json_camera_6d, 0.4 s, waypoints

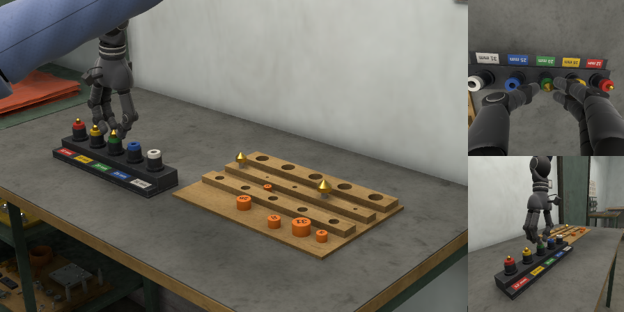R -278 -67 1822, -4 89 46, -71 -35 61, 24, tips 0 -23 176, 15 23 177, -15 25 177. Camera 751, -4 -92 -39
{"arm": {"position": [-0.278, -0.067, 1.822], "rotation": [-0.701, 0.304, -0.646, -0.712, -0.351, 0.608], "gripper": 0.024, "thumb": [0.000, -0.023, 0.176], "index": [0.015, 0.023, 0.177], "middle": [-0.015, 0.025, 0.177]}}

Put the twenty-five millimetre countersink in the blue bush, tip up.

{"arm": {"position": [-0.270, -0.094, 1.807], "rotation": [-0.700, 0.304, -0.646, -0.713, -0.350, 0.608], "gripper": 0.039, "thumb": [0.000, -0.031, 0.176], "index": [0.015, 0.030, 0.178], "middle": [-0.015, 0.031, 0.178]}}
